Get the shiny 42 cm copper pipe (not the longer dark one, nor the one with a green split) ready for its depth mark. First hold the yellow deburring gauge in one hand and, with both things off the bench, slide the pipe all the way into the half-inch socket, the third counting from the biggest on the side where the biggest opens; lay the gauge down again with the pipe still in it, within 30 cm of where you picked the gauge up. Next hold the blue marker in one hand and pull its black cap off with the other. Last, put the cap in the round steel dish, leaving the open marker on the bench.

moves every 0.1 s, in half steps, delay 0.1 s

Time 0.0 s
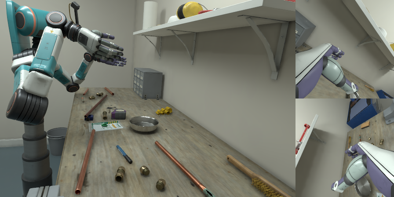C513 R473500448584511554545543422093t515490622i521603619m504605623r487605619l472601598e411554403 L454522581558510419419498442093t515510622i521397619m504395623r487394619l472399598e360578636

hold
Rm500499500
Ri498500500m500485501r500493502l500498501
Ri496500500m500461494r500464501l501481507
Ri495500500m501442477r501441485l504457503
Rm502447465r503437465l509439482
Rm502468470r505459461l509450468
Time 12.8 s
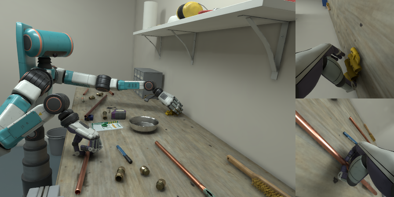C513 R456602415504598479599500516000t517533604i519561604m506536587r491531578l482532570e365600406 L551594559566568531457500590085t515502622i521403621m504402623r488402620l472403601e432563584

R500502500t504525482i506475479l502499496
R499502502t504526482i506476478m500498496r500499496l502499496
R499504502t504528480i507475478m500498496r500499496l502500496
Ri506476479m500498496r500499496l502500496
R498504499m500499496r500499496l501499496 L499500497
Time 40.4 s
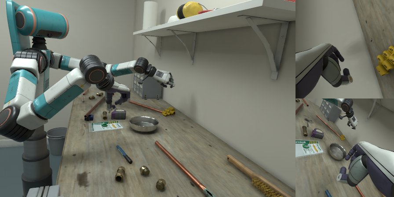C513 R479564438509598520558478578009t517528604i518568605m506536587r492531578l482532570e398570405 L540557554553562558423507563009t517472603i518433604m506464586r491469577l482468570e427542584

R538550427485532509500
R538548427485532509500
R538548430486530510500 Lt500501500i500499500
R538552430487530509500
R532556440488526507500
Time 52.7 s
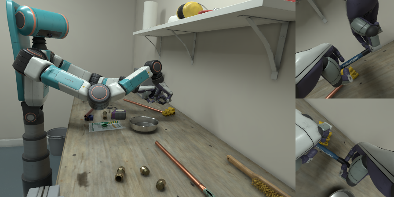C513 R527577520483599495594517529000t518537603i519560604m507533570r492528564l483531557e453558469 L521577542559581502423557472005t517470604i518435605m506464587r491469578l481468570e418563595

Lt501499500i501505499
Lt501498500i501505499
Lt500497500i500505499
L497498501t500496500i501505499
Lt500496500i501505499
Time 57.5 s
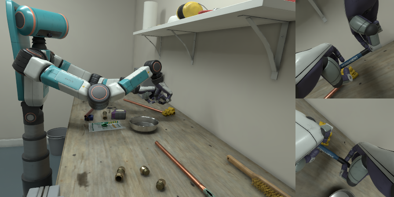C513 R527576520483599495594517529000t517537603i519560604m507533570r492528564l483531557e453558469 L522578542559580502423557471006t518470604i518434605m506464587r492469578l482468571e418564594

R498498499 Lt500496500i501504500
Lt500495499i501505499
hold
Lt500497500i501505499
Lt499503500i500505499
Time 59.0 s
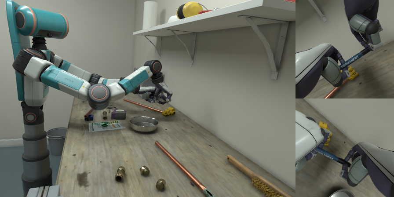C513 R527576520484599495594517529000t515538603i519560604m507533570r492528564l483531557e453558469 L522578542559581502423557471000t518460604i521451598m507467574r492471571l484470562e418564594

Lr500501496
R498500499 Li505518482r500501496
Lt505473475r500501496l501499498
Li505519480r500500496
Lt504476480i504516484m500501499r500500496l501499498
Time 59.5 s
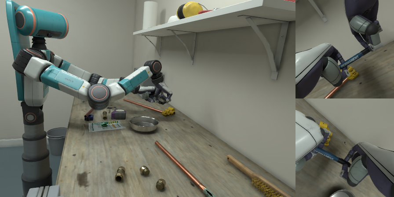C513 R527577520483599495594517529000t516537603i519560604m507533570r492528564l483531557e452559469 L522578542559580502423557471000t517459604i521451600m507467570r492472566l483470558e417564594

Lt504480484i504514488m500501498l500499498
L500498496t503483488i503511491r500500497
Lt503481485i503512489m500500499
Lt503482486i503511490m500500501l500500501
R498498503 L499498502i503512490r499499500l501500502
Li503512489
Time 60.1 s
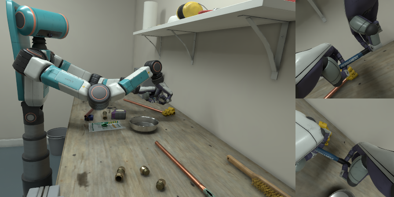C513 R527577520483599495594517529000t516537603i519560604m507533570r492528564l483531557e453559469 L522578542559580502423557471000t517458604i520450601m507468569r492472563l483469556e418564593

Lm500500502l500500502
Lt502490493i501504495m500500503r500500503l500500502
Lt500504498i498490502m500498511r500501506l500500509
Lt500512499i497481505m499499513r499498508l500500511
Lt499514499i497482505m499496515r499499507l499499511
Lt500515501m499496513r500499505
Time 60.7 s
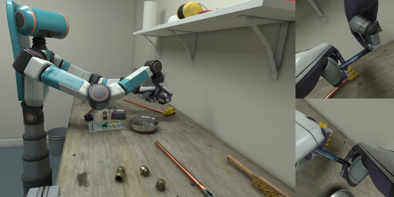C513 R527576520483599495594517529000t516537603i519560604m507533570r492528564l483531557e453559469 L523578542559580502423557471000t516465605i519438604m507467576r492470572l482469565e418564593

Lt501511499m499495512r500499503l500498505
Lt502506499m500497507r500499503l501499502
Lt501499499m500499501l501499502
Lt500497500m500501499
R498498499 Lm500501498
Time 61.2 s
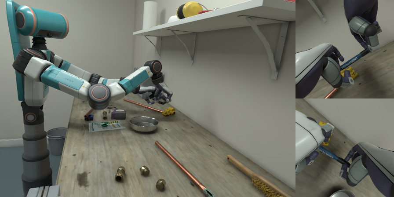C513 R527577520483599495594517529000t518537603i519560604m507533570r492528564l483531557e453559469 L523578542559580502423557471015t518476604i518431605m506463589r491469578l482468570e418564593

Lt500498500
L496498500500498500500
R500500500t504524482 L492496497503492502500
R500500500 L488492497508484503500
R500498500 L484490495508482503500
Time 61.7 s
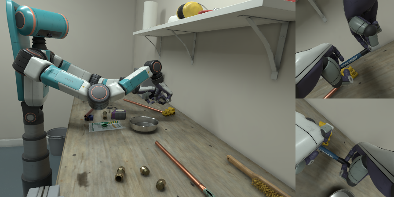C513 R527577520483599495594517529000t518537603i519560604m507533570r492528564l483531557e452559469 L521577541559581506424557469012t517474604i518431605m506464587r491469578l482468571e418563591

L486492496505484503500
L492496497503492502500
L497498498
hold
hold
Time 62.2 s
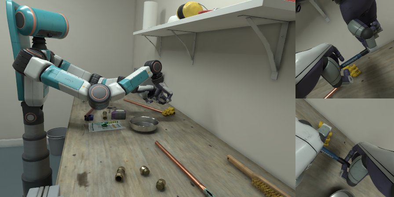C513 R527577520483599495594517529000t518537603i519560604m507533570r492528564l483531557e453558469 L519576541556581514426557464012t517474604i518431605m506464587r491469578l482468571e420563588

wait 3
L497500501
hold
L497498501
hold
hold
L502500501498504499500
L508502503497510498500e497496519
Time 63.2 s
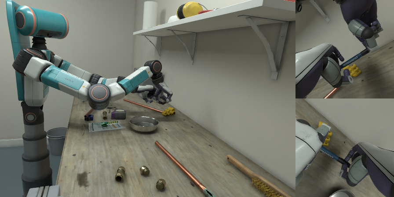C513 R527577520483599495594517529000t518537603i519560604m507533570r492528564l483531557e453559469 L519576541557581513426557465012t517474604i518431605m506464587r491469578l482468571e419563589

L509504504495514497500
L507500504495514497500
L505500503497510498500
L503500499
L501500498
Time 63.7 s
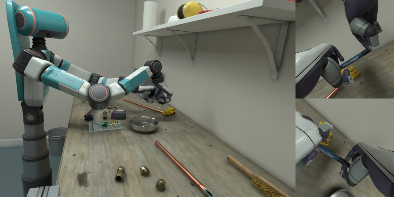C513 R527577520483599495594517529000t518537603i519560604m507533570r492528564l483531557e453559469 L521577542559581505424558470012t517474604i518431605m506464587r491469578l482468571e418563593

hold
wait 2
Lt500497500i500504500
Lt500496500i500505499
L499500502t500496500
Lt500497500i501505499
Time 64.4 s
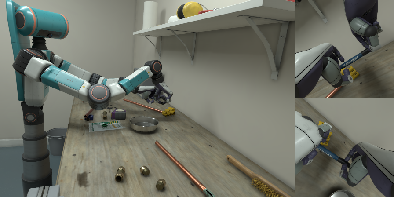C513 R527576520483599495594517529000t518537603i519560604m507533570r492528564l483531557e453559469 L521577542559581505424558470007t517471604i518434605m506464587r491469578l482468571e418563593

Lt500498500i501505499
Lt500498500
Lt500497500i500504500
Lt500497500i500504500
Lt500497500i500504499
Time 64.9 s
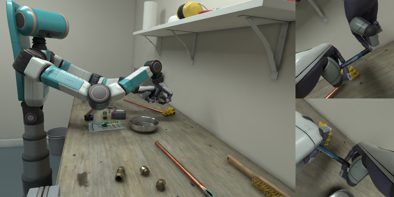C513 R527577520483599495594517529000t517537603i519560604m507533570r492528564l483531557e453559469 L521577542559581505424558470000t517466604i519441604m506464587r491469578l482468571e418563593

Lt500496500i501505499
Lt501494497i502506496m500500499r500500499l501500499
Lt502484489i504516488m500502496r500501496l501501497
Rt504524483i507474474 Lt504475480i506523478l502501496
Lt504474480i506523478m500502496r500501496l502501496
Lt504473480i506524478m500502496r500501496l502501496
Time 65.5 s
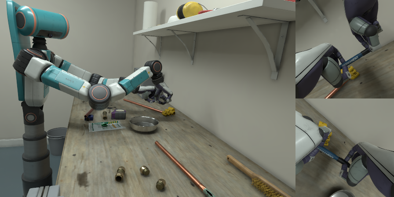C513 R527577520483599495594517529000t517537603i519560604m507533570r492528564l483531557e452559469 L521577542559581505424558470000t518463603i519444603m506465584r492470575l483469567e418563593

Rt504526479i506476480 L498500499t504474481m500502496r500501496l501501496
L500500500t504473479i506523479m500501496r500501496l501501496
R499498502 L500498500t504474478m500501496r500501496l501501496
Ri506476478 Lm500501496r500501496l501500497
Lt504474477m500501496r500501496l501500497
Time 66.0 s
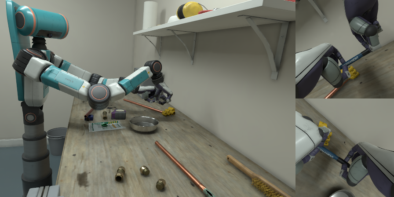C513 R527576520484599496594517529000t517538604i519557603m507533570r492528564l483531557e453559469 L521577542559581505424558470000t518462604i519444603m506467578r492471570l484470561e418563593

Lm500501496r500501496
L498498496m500501496r500501496l500499498
hold
Lm500500497r500500497l500499499
R500500496
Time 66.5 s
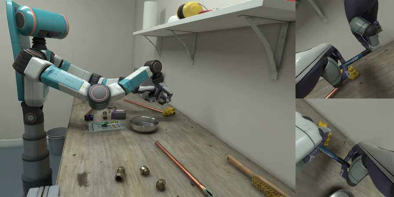C513 R527576520484599496594517529000t517538604i519557603m507533570r492528564l483531557e453559469 L521577542559581505424558470000t518462604i519444603m507469572r492472566l483469557e418563593

R503498488
R506498480 Lm500499498r500499498
R507498474 L500500504500500500500
R511498464
R516498453
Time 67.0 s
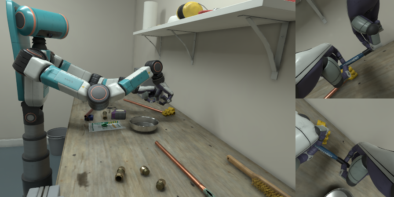C513 R529576515484599495594517529000t518537605i519557603m507533570r492528564l483531557e452558466 L521577542559581505424558470000t518462604i519444603m507468570r492471565l483469557e418563593

R513496458
R511496464
R508498477
R502498489
hold
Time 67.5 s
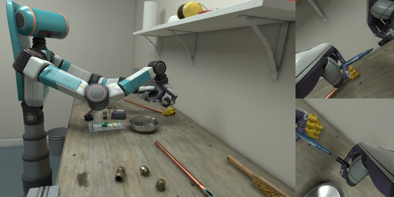C513 R531576507483599496594517529000t518537605i519557603m507533570r492528564l483531557e452557462 L521577542559581504424558470000t518462604i519444603m507468570r492471565l483469557e418563593

R497498501 Lt504474476i506523480r499500498
hold
R500496488500496500500
R501488472500492500500
R493488467501484498500
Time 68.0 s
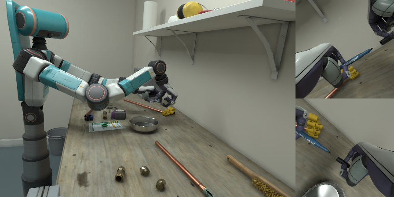C513 R531575504484599495593517532000t518537605i519557603m507533570r492528564l483531557e452557461 L521577542559581504424558470000t518462604i519444603m507468570r492472564l483469556e418563593

R482496472502474494500t503526477i506476476
R474502478503468492500
R470504483502466494500 L499498502
R470506488502464494500
R470508488502464494500
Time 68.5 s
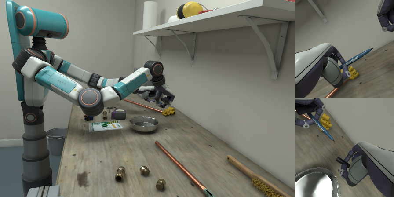C513 R525575498492599493581511558000t518538605i519557603m507533570r492528564l483531557e448561450 L521577542559581504424558470000t518462604i519444603m507468570r492472564l483469556e418563593

R471506486502466494500
R471506486502466494500
R470508488502466494500
R469508485502466494500 Lt504474475i506523481
R468508487502464494500
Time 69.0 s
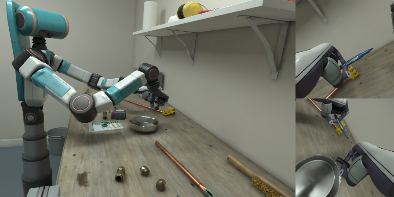C513 R517578494501600492558506582000t518538605i519557603m507533570r492528564l483531557e442565442 L521577542559581504424558470000t518463604i519444603m507468570r492472564l483469556e418563593

R468508487502464494500
R471510486503466495500
R469512485503466495500
R469520485502464494500
R469530485502464494500
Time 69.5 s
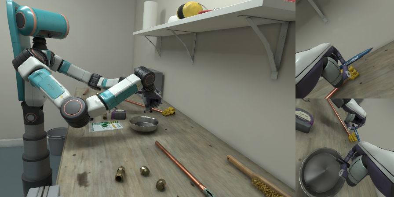C513 R509582490509599496527501596000t518538605i519557603m507533570r492528564l483531557e437568435 L521577542559581504424557470000t518463604i519444603m507468570r492472564l483469556e418563593

R474536488500472496500
R484542495499484497500 L500500500
R494542501500492500500 L501500503
R497538501
R500534500
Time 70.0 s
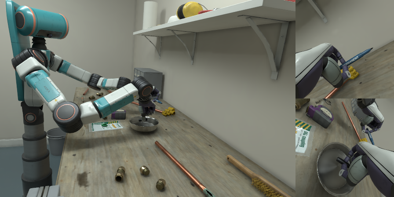C513 R506593489512599498512500599000t518538605i519557603m507533570r492528564l483531557e432572432 L521577542559581505424558470000t518463604i519444603m507468570r492472564l483469556e418563593

R498532499
R498520499
R498508499
hold
hold
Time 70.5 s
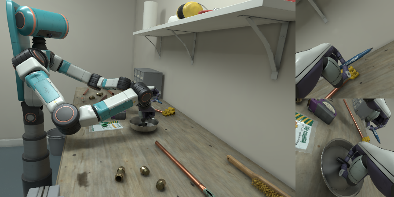C513 R506597489512599498512500599000t518538604i519557603m507533570r492528564l483531557e431574432 L521577542559581504424558470000t518463604i519444603m507468570r492472564l483469556e418563593

R500500500
Lt504473474i506522482
hold
hold
hold
R500500500
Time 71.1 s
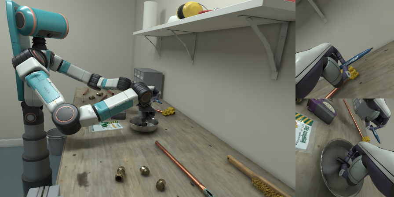C513 R506597489512599498512500599000t517538604i519557603m507533570r492528564l483531557e431574433 L521577542559581504424558470000t518463604i519444603m507468570r492472564l483469556e418563593

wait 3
Rt503519488i504482486
Rt501505497i501495497r500500499
Rt500499500i500501500r500500501
Rr499500500
Rt500499500i500501500r500500499
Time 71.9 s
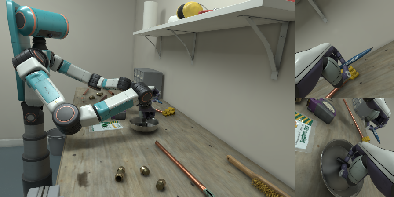C513 R506597489512599498512500599000t517536605i519559604m507533570r493528565l483531557e432574433 L521577542559581505424558470000t518463604i519444603m507468570r492472564l483469556e418563593

Rt500499500r500500499
Rt500496500i500503500
R499498497t500492499i499507501m500501507r500500503l500500505
Rt500489500i498510501m500501511r499502506 Lt503473473i505522483
Rt500493500i498507501m500502511r499502507l499501510
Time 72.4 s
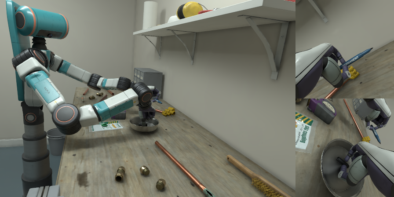C513 R506597489512599498512500599003t517531604i519564604m507533573r493528566l483531559e431574433 L521577542559581504424558470000t518463604i519444603m507468570r492472564l483469556e418563593

Rt500497500m499503510r499501505l499501506
Rm499502507r500501503l500500503
R499498502m500501503r500501503l500501502
Rm500501503r500501503l500501502
hold
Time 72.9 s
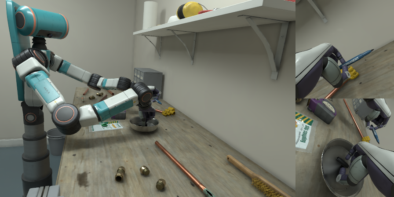C513 R506597489512599498512500599012t518526604i517570605m506535585r492531574l482531566e432574433 L521577542559581504424558470000t517463604i520444603m507468570r492472564l483469556e418563593

Rr500501503l500501504
R497492501
R497474501
R500454500500502500500
R506438506501508503500
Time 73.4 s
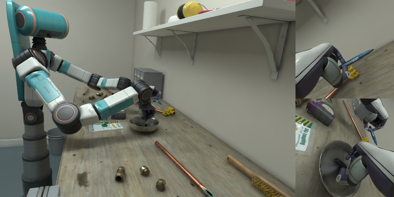C513 R506592489512599498513500599012t518526604i517570605m506536587r492532578l482533570e433572432 L521577542559581504424558470000t517463604i520444603m507468570r492472564l483469556e418563593

R512432515500516504500
R520442525500526507500
R524454530502534508500
R524466530502534508500
R525472528502534508500
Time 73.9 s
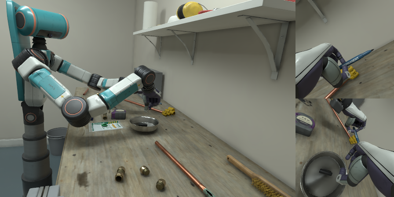C513 R511577495505600497537501593012t518526604i517570605m506536587r492532578l482533570e440566438 L521577541559580504424558470000t517463604i520444603m507468570r492472564l483469556e418563593

R526476529501536510500 Lt505473472i505522484
R527478532501536510500
R527476532502534508500
R527476532502534508500
R526478529501536510500
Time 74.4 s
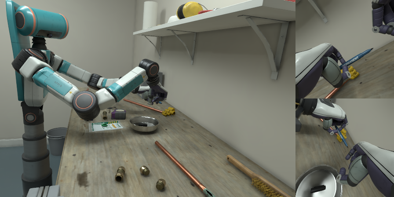C513 R518571504494600498566505575012t518526604i517570605m506536587r492532578l482533570e447562448 L521577542559581505424558470000t518463604i519445603m507468570r492472564l483469556e418563593

R525478528501536510500
R525476528502536508500
R525476528502536508500
R524480530501536510500
R523482534501536510500
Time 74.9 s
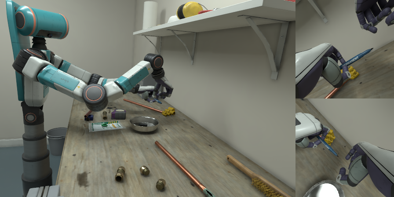C513 R525565512484599504587513548012t518526604i517570605m506536587r492532578l482533570e453555460 L521577542559581504424558470000t518463604i519445603m507468570r492472564l483469556e418564593

R520490539502534508500
R513502539500530507500
R500518533500518504500 Li505521485
R491526525
R492518512
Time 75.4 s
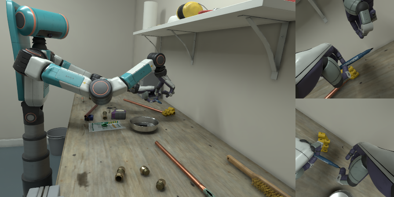C513 R527568522479597508594518529012t518526604i517570605m506536587r492532578l482533570e454554469 L521577542559581504424558470000t518463604i519445603m507468570r492472564l483469556e418564593

hold
hold
R493514510497496498500
R488528518495494497500
R486532522497494498500
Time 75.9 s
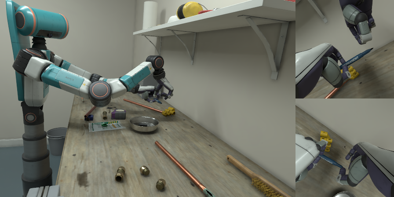C513 R526571524480598505594517531012t517526604i517570605m506536587r492532578l482533570e453556469 L521577542559581504424558470000t518463604i519445603m507468570r492472564l483469556e418564593

R488526518
R489524517
R491520513
R495510508
R496502502
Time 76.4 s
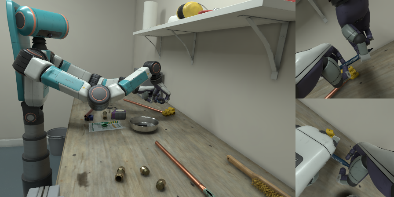C513 R524577528481598505593517532012t517526604i517570605m506536587r492532578l482533570e452560470 L521577542559581504424558470000t518463604i519445603m507468570r492472564l483469556e418564593

hold
hold
Rt500502499i500499500
R500496500t500505500i501495500
hold
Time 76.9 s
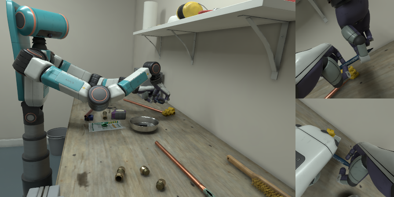C513 R523577528481598505593517532010t518527604i517569605m506536587r492532578l482533570e452560471 L521577542559580505424558470000t518463604i519445603m507468570r492472564l483469556e418564593

Rt500504500i501495500
Ri500495499
Ri500495499 Lt504472471i505521486
R499498497t500502500i500495499
Rt500503500i501495499
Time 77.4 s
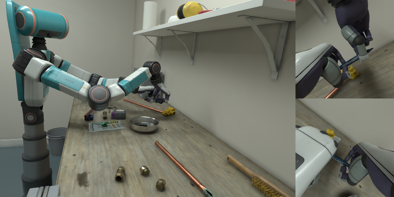C513 R524577528481598505593517532002t518532604i519561604m506536587r492532578l482533570e452560470 L521577542559581504424558470000t518463604i519444603m507468570r492472564l483469556e418564593

Rt500504500i501495499
Rt500504500i500498500 L499498502
Rt500501500
Rt501510494i502489493m500499498r500499498l501499499
Rt503520486i505480483m500498496r500499496l501499497
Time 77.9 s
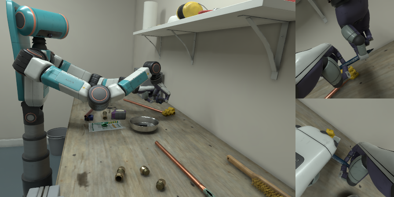C513 R524577528481598505593517532000t517535604i519558604m506536587r492532578l482532570e452560470 L521577542559581504424558470000t517463604i519444604m507468570r492472564l483469556e418564593

Rt504527479i507475476m500498496l502499496
Rt504525481m500498496r500499496l502499496
Rt504527480m500498496r500499496l502500496
Rt504527478i506477479m500498496r500499496l501499496
Rm500499496r500499496l501499496
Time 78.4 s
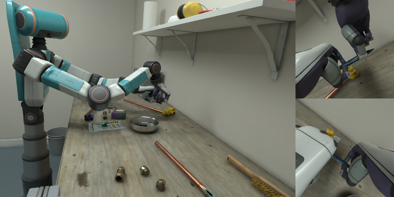C513 R524577528481598505593517532000t518537604i519556603m506533580r492530572l484531563e452560470 L521577542559581504424558470000t517463604i519444604m507468570r492472564l483469556e418564593

Ri506477478m500499496r500499496l500499496
Ri506476477m500499496r500499496 Lt504477478i504517489
Rm500499496r500499496l500500498 Lt501491494i501506497r500500499
Rm500499496r500499496l501501498 Lt500501500i500499500r500500501
R497500501 Lr499500500
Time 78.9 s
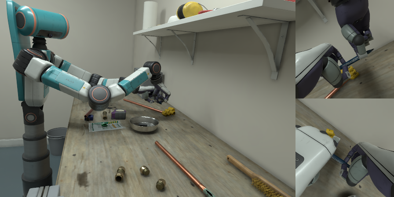C513 R524577528480598505593517532000t518538604i520556603m507531574r492529567l483530559e452560470 L521577542559581504424558470000t517464604i519443604m507468570r492472565l483469556e418564593

Rm500500497r500500496l500501498 Lt500501500r500500499
R499500502 L500500500t500501500i500499500r500500499
R501498503 L501500503t500504500i499497501
Rt502526476m500501498 Lt500507500i499492502m500500504r500500503l500500503
Lt500509501i498489502m500499507r500500505l500500505
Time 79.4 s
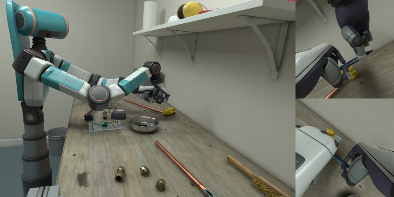C513 R524577528481598505593517532000t519538605i520556603m507532571r492529564l483531556e452560471 L521577542559580504424558470000t517468604i519440605m507468570r492472565l483469557e418564593

Lt499510501i498488501m500498512r499498509l499499510
Lt500506500m500498508l500500506
Lm500499504r500499504l500500503
Lt500499499m500499503r500499503l500500505
Lm500499503r500499503l500499506
hold
